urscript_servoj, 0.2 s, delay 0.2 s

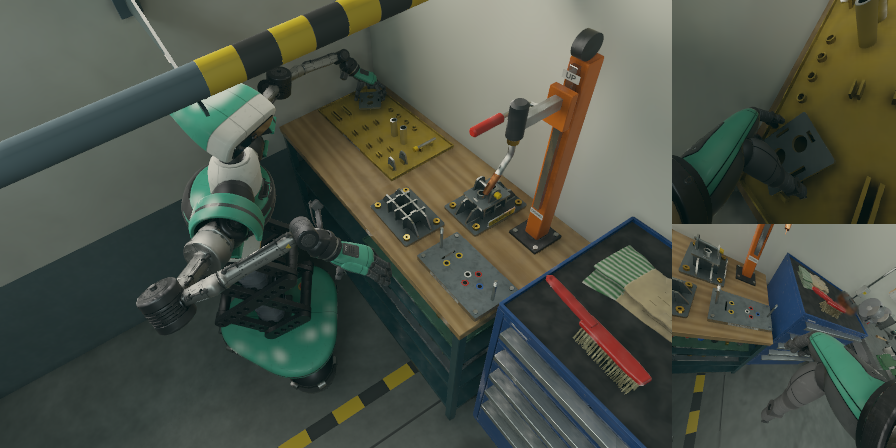R joints 53 113 -21 128 100 -64 30, 420 -355 278, 0 0 -100, 100 0 0, 96, tips 15 -12 123, 21 106 124, 4 106 125, -13 107 122, -28 104 102. L joints 73 81 -75 40 129 -55 -60, 455 720 32, -1 1 -100, -100 8 1, 96, tips 15 12 123, 24 -106 124, 7 -107 126, -10 -40 66, -21 -39 60. Torso joints 189. Base. Camera 504 -985 1217, -12 64 -76, 99 1 -15
servoj([0.9263, 1.9778, -0.3647, 2.2290, 1.7517, -1.1205, 0.5244]) # right
rq_move(0) # right
set_thumb([0.015, -0.012, 0.123]) # right
set_index([0.021, 0.106, 0.124]) # right
set_middle([0.004, 0.106, 0.125]) # right
set_ring([-0.013, 0.107, 0.122]) # right
set_little([-0.028, 0.104, 0.102]) # right
servoj([1.2674, 1.4114, -1.3138, 0.7027, 2.2502, -0.9639, -1.0392]) # left
rq_move(0) # left
set_thumb([0.015, 0.012, 0.123]) # left
set_index([0.024, -0.106, 0.124]) # left
set_middle([0.007, -0.107, 0.126]) # left
set_ring([-0.010, -0.040, 0.066]) # left
set_little([-0.021, -0.039, 0.060]) # left
set_torso([0.189])
set_base([0.000, 0.000, 0.0000])

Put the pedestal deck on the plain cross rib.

servoj([0.9256, 1.9774, -0.3637, 2.2289, 1.7514, -1.1210, 0.5248]) # right
servoj([1.2451, 1.3995, -1.3130, 0.6906, 2.2707, -0.9494, -1.0555]) # left
set_middle([0.006, -0.106, 0.125]) # left
set_little([-0.021, -0.039, 0.059]) # left
